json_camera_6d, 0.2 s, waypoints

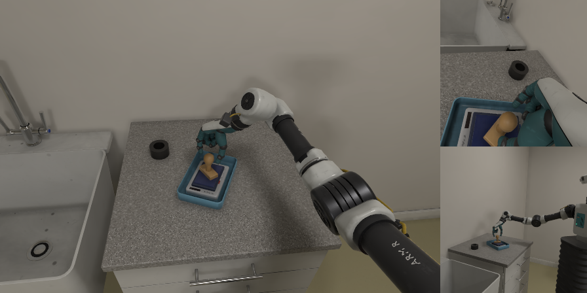R -32 25 832, -17 86 47, -78 -41 47, 32, tips 15 14 125, 15 80 126, 7 43 74, -10 40 66, -21 39 60. Camera 675, 3 -75 -66
{"arm": {"position": [-0.032, 0.025, 0.832], "rotation": [-0.597, 0.288, -0.749, -0.783, -0.412, 0.466], "gripper": 0.032, "thumb": [0.015, 0.014, 0.125], "index": [0.015, 0.080, 0.126], "middle": [0.007, 0.043, 0.074], "ring": [-0.010, 0.040, 0.066], "little": [-0.021, 0.039, 0.060]}}

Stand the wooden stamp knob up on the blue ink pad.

{"arm": {"position": [-0.028, -0.001, 0.809], "rotation": [-0.597, 0.288, -0.749, -0.783, -0.411, 0.466], "gripper": 0.032, "thumb": [0.015, 0.014, 0.125], "index": [0.015, 0.080, 0.125], "middle": [0.007, 0.043, 0.074], "ring": [-0.010, 0.040, 0.066], "little": [-0.021, 0.039, 0.060]}}
